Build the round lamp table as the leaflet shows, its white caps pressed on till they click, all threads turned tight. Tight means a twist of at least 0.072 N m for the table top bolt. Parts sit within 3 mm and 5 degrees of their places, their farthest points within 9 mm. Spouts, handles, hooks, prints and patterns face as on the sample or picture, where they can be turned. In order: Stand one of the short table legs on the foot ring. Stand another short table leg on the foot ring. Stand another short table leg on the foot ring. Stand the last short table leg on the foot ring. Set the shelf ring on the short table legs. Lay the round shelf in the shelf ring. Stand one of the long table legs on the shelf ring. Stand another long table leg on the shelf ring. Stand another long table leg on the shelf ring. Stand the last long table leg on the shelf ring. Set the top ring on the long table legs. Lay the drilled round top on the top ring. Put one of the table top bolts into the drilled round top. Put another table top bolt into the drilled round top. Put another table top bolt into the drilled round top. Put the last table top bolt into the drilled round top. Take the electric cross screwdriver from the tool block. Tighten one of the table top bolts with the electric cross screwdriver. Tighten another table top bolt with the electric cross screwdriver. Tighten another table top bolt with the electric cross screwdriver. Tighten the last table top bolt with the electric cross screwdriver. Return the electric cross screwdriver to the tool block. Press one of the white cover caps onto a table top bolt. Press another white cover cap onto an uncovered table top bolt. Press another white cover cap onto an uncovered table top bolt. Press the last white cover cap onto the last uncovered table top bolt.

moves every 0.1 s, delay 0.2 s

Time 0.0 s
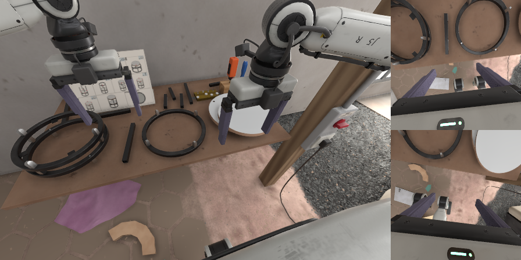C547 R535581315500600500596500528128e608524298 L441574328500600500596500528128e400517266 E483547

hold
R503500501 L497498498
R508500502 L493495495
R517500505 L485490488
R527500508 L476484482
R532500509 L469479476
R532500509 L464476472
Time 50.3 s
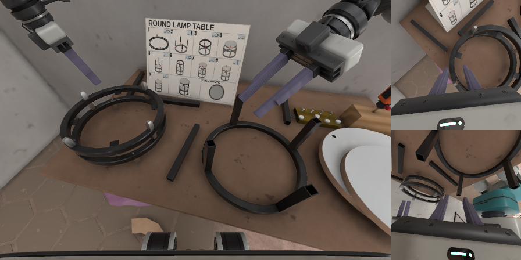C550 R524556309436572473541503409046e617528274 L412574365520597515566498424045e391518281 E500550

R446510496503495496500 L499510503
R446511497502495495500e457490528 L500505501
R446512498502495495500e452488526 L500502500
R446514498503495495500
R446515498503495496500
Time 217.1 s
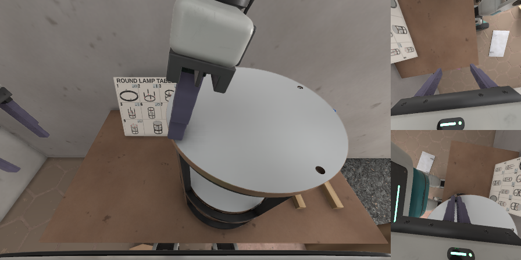C550 R492548285474597496498504600018e583494283 L395581297500600499495499400090e363534232 E500550

R501499500
R501496500
R501490501
R501484502
R506481507500501500500
R514482515500503499500e508496494
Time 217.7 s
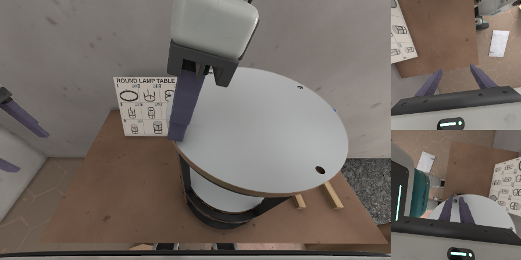C550 R492545285474597496499504600020e583493283 L395581297500600499495499400090e363534232 E500550

R524486525499505499500e514500494
R532492534499506499500e519506495
R537497540500507499500e521510496
R539499542500507499500e520511497
R539501543500508499500e517510497
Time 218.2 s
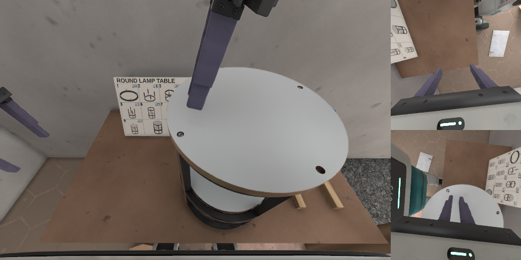C550 R504538298475597497506505600020e591495280 L395581297500600499495499400090e363534232 E500550

R540502543501508499500e515509497
R540502543501508498500e512508498
R540503542501509499500e509507499
R539505542501509499500
R540506542501509499500
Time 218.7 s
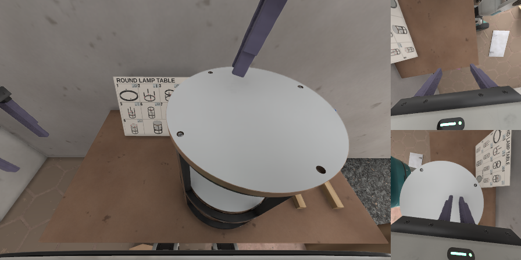C550 R526538321476597501521504598020e599500279 L395581297500600500495500400090e363534232 E500550

R540508541501509498500
R539511541501509499500
R537516539501510499500e500507504
R536523538501510499500e500508504
R533530535502510499500
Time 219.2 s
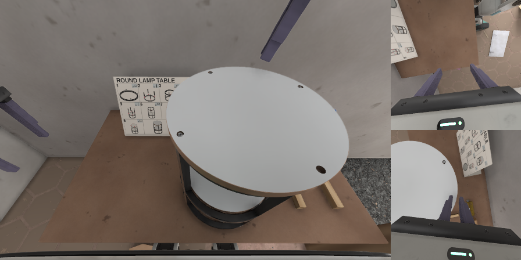C550 R548543343478597505538504593020e600505281 L395581297500600499495499400090e363534232 E500550

R530537531502511499500
R526543526502511499500
R521547521502510500500
R517551516501510500500
R514554512501510500500e509520500
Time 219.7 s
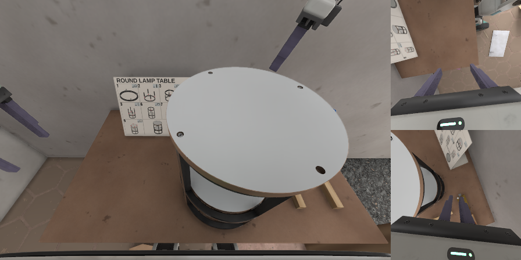C550 R564562360481597511555502584020e602515283 L395581297500600499495499400090e363534232 E500550

R511555510502509500500e509519499
R509555508502509500500e508522499
R508556507501509500500e505524500
R508556506501509501500e504524500
R508556507502508501500e502525501
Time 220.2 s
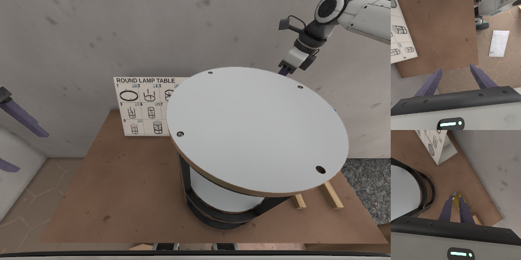C550 R571592366483597516569500572020e606527284 L395581297500600499495499400090e363534232 E500550

R508556507502508500500e498525502
R508556507501509500500e494525504
R508556507501509501500e492527504
R507553507502509501500e491528504
R506549506502508501500e489525504
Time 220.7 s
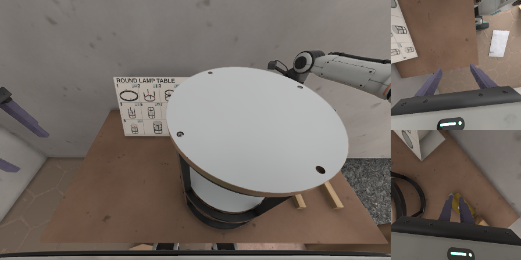C550 R575623369485597520580500560020e604541285 L395581297500600499495499400090e363534232 E500550

R505539505501505500500
R503529503501503500500
R502519502
R501510501
R500504500
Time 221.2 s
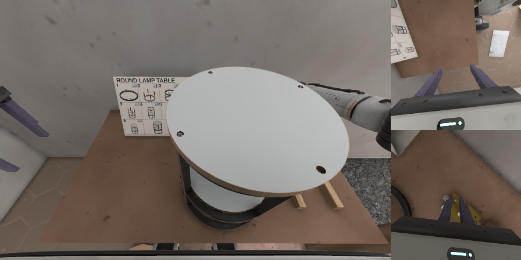C550 R578645372486596523586500552020e598552287 L395581297500600499495499400090e363534232 E500550

hold
hold
hold
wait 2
R500502500
R500505500
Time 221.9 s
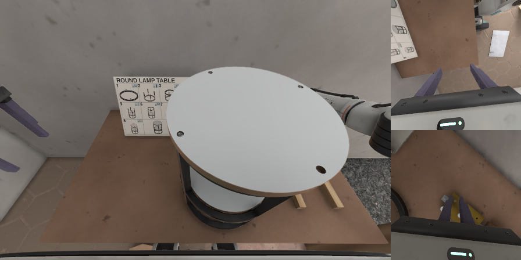C550 R578647372486596524586500552020e598553287 L395581297500600499495499400090e363534233 E500550

R499508500
R500509500
R500507500
R501504500500501500480
R501502500
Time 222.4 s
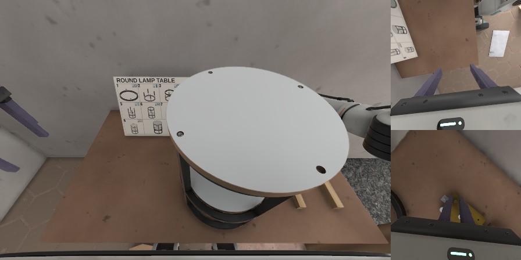C550 R578650372486596524586500552020e596555287 L395581297500600499495499400090e363534233 E500550

R500501500500500500500
hold
hold
hold
hold
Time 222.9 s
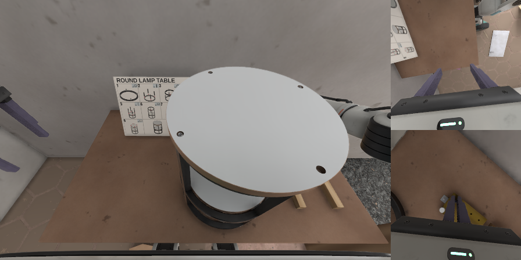C550 R578651372486596524586500551007e596556287 L395581297500600499495499400090e363534233 E500550

R500497500
R500492500
R500484499
R500475499500499500500
R500464498499496499500
R499455497499493499500e513473497
R498448494499491499500e514470496
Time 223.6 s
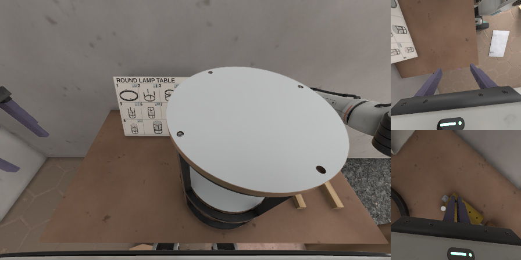C550 R578642371486596524585500552007e601549286 L395581297500600499495499400090e363534233 E500550

R497444492499488499500e513471495
R498442492499487498500e510472496
R497442491498487498500e506472495
R497442490498486499500
R497443490499486499500
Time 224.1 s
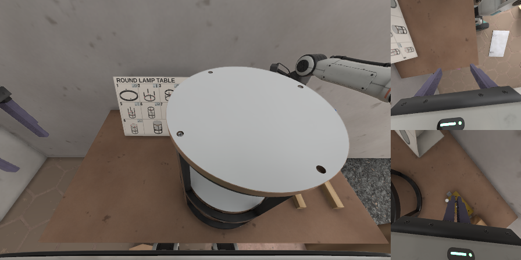C550 R577613368485597520573498568007e608533283 L395581297500600499495499400090e363534233 E500550

R497443490499486499500
R496443489499487499500e498475498
R496443487499487499500e497474498
R496444486499486499500e496477497
R494446482499485499500e496478497
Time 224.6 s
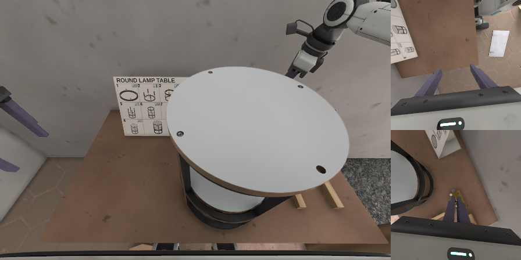C550 R575581362482597514553497585007e608520280 L395581297500600499495499400090e363534232 E500550

R492447478499485499500e497478495
R490450472499485499500e500480492
R489455466499484500500e503483490
R487461460498483500500e506486487
R485467455498484500500e509488486
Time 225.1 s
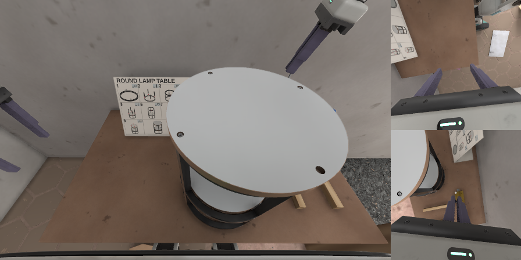C550 R571553350481598508527498596007e609509276 L395581297500600499495499400090e363534232 E500550

R483473451498484501500e512492484
R482479448498484502500e513496484
R481485446498485502500e513498484
R481489445498485501500e512499485
R480492444498485502500e511500486
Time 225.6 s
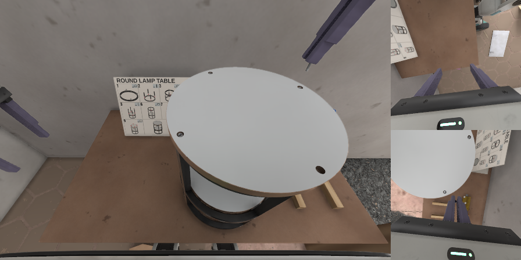C550 R562537324479598500497499600007e615505267 L395581297500600499495499400090e363534232 E500550

R480495443498485502500e511501486
R480497443498486502500e510501487
R479499443498486503500e508501489
R479502444498486503500e507501490
R480505446498486503500e506502492
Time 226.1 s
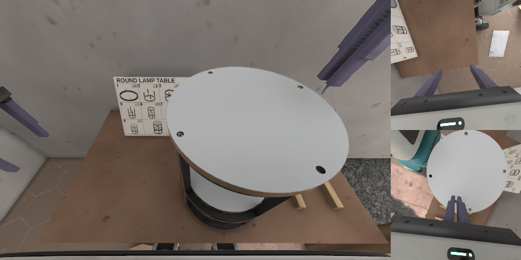C550 R552533293478597493469500595007e621505260 L395581297500600499495499400090e363534233 E500550

R483510454498489503500e505502493
R487513464498492502500
R491514478498495502500
R495514490499497501500
R498510497
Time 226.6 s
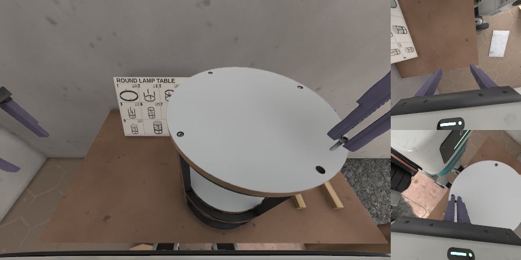C550 R543538269477596487450500587007e623506256 L395581297500600499495499400090e363534233 E500550

R499505499
R500502500
R500501500
hold
hold
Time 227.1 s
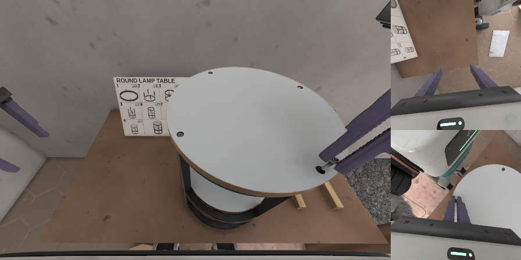C550 R542542268477596486449500586007e624507256 L395581297500600499495499400090e363534232 E500550

hold
R500501501500500502500
R501502501
R501505500500500502500
R500507500500500502500
R500508500
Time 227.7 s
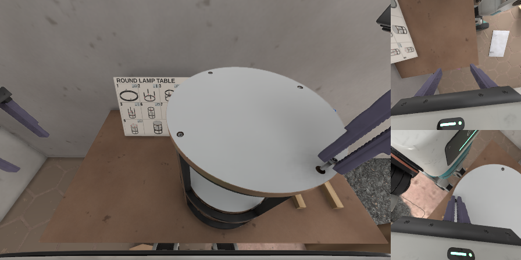C550 R543543268474596486449499586007e625509255 L395581297500600499495499400090e363534232 E500550

R500508500
R500507500
R500507500
R500506500
R500504500
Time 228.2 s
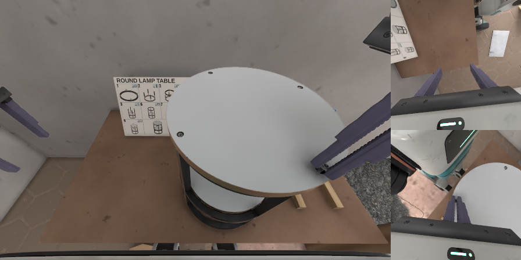C550 R543547268473595486449498586007e626512255 L395581297500600499495499400090e363534232 E500550

hold
hold
hold
R500500500500500500513
hold
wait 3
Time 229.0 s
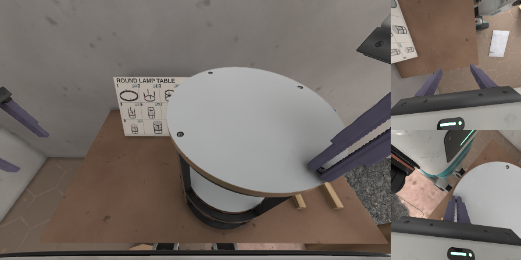C550 R543548268473595486449498586012e627512255 L395581297500600499495499400090e363534232 E500550

hold
R500498500
R500495500
R501490501501501500500
R502484503501502500500
R508482509501506499540
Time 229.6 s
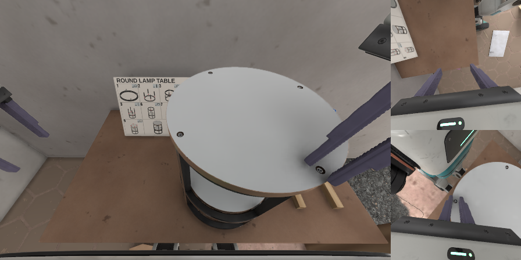C550 R543546268473595486449498586020e626511255 L395581297500600499495499400090e363534232 E500550

R517486518502512498540e503497491
R528493528503519497540e507502486
R537499537504525496540e510508484
R542502543506529497531
R543502546507531498500
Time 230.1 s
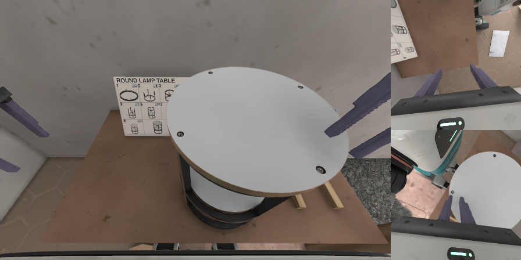C550 R552540277474597496470496595044e629512250 L395581297500600499495499400090e363534233 E500550

R544502546507532499500
R545503546507532500500
R545505546508531501500
R544508546508530503500
R543512545508530504500
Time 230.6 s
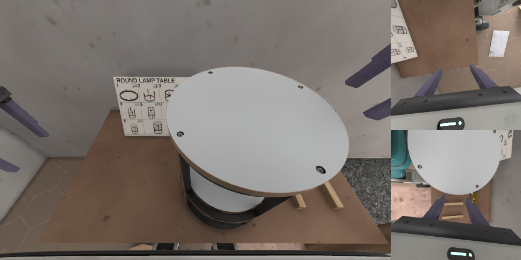C550 R576541302480596521527485595064e633519243 L395581297500600499495499400090e363534232 E500550

R542516544509529505500
R541520543509528506500
R540525541509527507500
R538530539510525508500
R536534537510523508500
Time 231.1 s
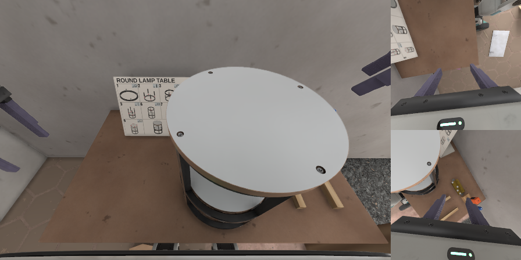C550 R599549325488590543573479565064e636526237 L395581297500600499495499400090e363534232 E500550

R533538534509521509500
R530542532508519509500
R529544530508517508500
R526546528508516508500
R524548526508515509500
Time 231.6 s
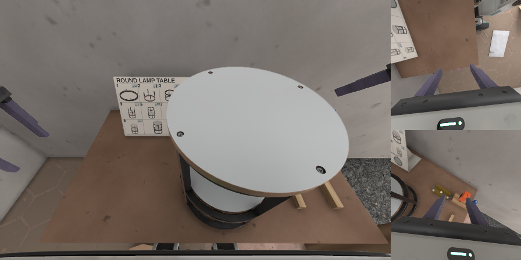C550 R617569344495581559595486528064e637533232 L395581297500600499495499400090e363534232 E500550

R522549524508513508500
R519549520507511507500e499502508 Le500501500
R513548515505508505500
R508542510504505503500
R503539506
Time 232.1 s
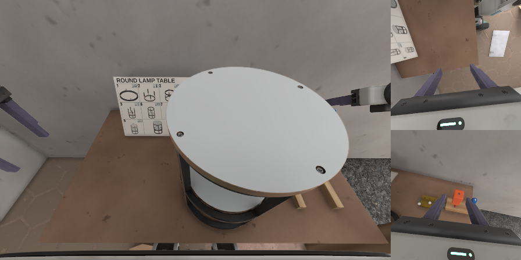C550 R630595356500572569600498502064e636535236 L395581297500600499495499400090e363534233 E500550

R501531506
R499522508500500500500
R499514507
R499507505
R500504503
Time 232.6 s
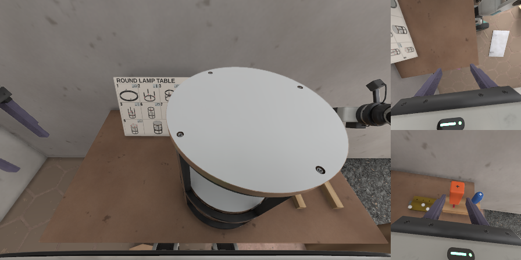C550 R631612360500571571600500499064e635537243 L395581297500600499495499400090e363534233 E500550

hold
hold
hold
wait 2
R500504504
R500510509
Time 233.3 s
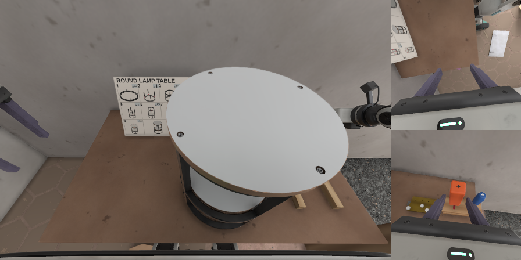C550 R631614361501571571600500499064e635538244 L395581297500600499495499400090e363534233 E500550

R500517515500499500500
R500521518500498500500
R499519517
R500515514
R500510510
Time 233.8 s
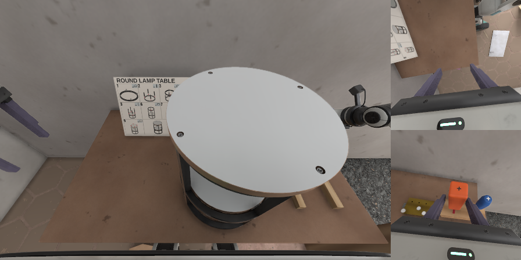C550 R631622369499571571600500501064e631541254 L395581297500600499495499400090e363534232 E500550

R500506506500500500460
R501502502500500500460
R501500500500500500460
R500500500500500500460
R500500500500500500490
